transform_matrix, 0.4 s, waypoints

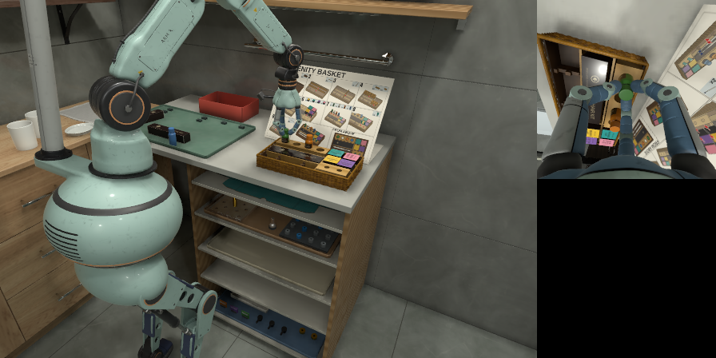R 454 -227 919, 0 -1 -100, 96 -27 0, 16, tips 0 -17 146, 14 7 146, -14 8 147. Base. Camera -613 -718 1390, 77 40 -50, 47 -88 2
matrix: 0.272 0.962 0.001 0.454 0.962 -0.272 -0.014 -0.227 -0.013 0.005 -1.000 0.919; gripper: 0.016; thumb: 0.000 -0.017 0.146; index: 0.014 0.007 0.146; middle: -0.014 0.008 0.147
base: 0.000 0.000 0.000

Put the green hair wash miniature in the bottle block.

gripper: 0.018; thumb: 0.000 -0.019 0.146; index: 0.015 0.008 0.146; middle: -0.016 0.008 0.147
